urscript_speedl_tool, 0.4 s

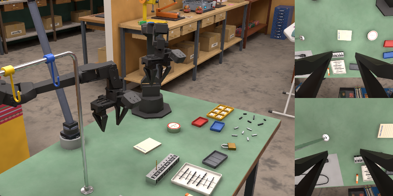R -122 526 966, -4 100 -2, 64 4 77, 66. L 35 441 1159, -7 100 -5, 69 9 72, 47. Camera 734, 0 40 92, 100 0 0

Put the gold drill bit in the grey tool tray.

speedl(in_tool([0.000, 0.000, 0.000, 0.00, 0.00, 0.00]), a=5) # right
rq_move(0) # right
speedl(in_tool([-0.084, -0.036, 0.112, 0.28, -0.29, 0.52]), a=5) # left
rq_move(124) # left
